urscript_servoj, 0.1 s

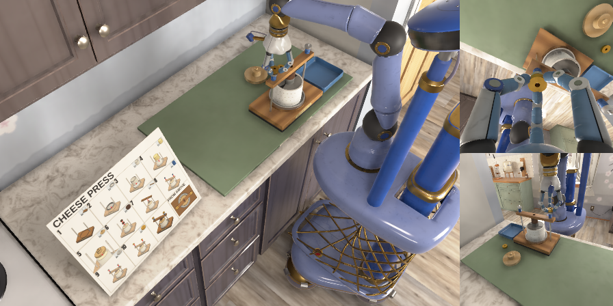R joints -48 6 -35 90 3 85 105, 433 104 261, -1 0 -100, -4 -100 0, 26, tips 0 -20 145, 21 9 145, -16 11 145. Torso joints 506. Base. Camera -229 1039 1231, 43 -45 -78, -74 -68 -1
servoj([-0.8297, 0.0981, -0.6117, 1.5753, 0.0598, 1.4921, 1.8287])
rq_move(209)
set_thumb([0.000, -0.020, 0.145])
set_index([0.021, 0.009, 0.145])
set_middle([-0.016, 0.011, 0.145])
set_torso([0.506])
set_base([0.000, 0.000, 0.0000])

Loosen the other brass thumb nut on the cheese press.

servoj([-0.8009, 0.0825, -0.5764, 1.5861, 0.0516, 1.4862, 1.4341])
rq_move(236)
set_thumb([0.000, -0.007, 0.139])
set_index([0.005, -0.002, 0.137])
set_middle([-0.002, 0.005, 0.138])
